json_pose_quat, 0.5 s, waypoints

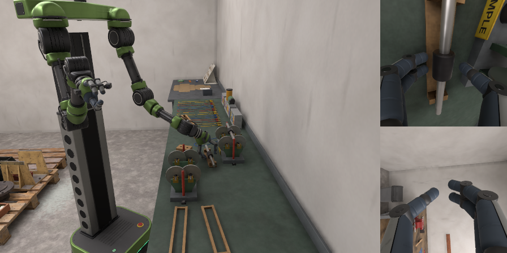R 605 -462 1409, 91 -42 -2, 2 -1 100, 15, tips 0 -16 146, 12 16 147, -12 15 147. L 654 265 894, 29 20 -93, 76 54 36, 50, tips 0 34 145, 12 -33 146, -12 -32 147. Base. Camera 1254 -1023 1600, -46 82 -35, 87 49 -2
{"right": {"position": [0.605, -0.462, 1.409], "rotation": [0.590, 0.602, 0.385, 0.377], "gripper": 0.015, "thumb": [0.000, -0.016, 0.146], "index": [0.012, 0.016, 0.147], "middle": [-0.012, 0.015, 0.147]}, "left": {"position": [0.654, 0.265, 0.894], "rotation": [0.086, 0.450, 0.874, 0.161], "gripper": 0.050, "thumb": [0.000, 0.034, 0.145], "index": [0.012, -0.033, 0.146], "middle": [-0.012, -0.032, 0.147]}, "base": [0.000, 0.000, 0.000]}

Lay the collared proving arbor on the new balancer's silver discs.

{"right": {"position": [0.604, -0.462, 1.409], "rotation": [0.590, 0.602, 0.384, 0.377], "middle": [-0.012, 0.016, 0.147]}, "left": {"position": [0.653, 0.264, 0.889], "gripper": 0.027, "thumb": [0.000, 0.022, 0.145], "index": [0.012, -0.021, 0.146], "middle": [-0.012, -0.020, 0.147]}}
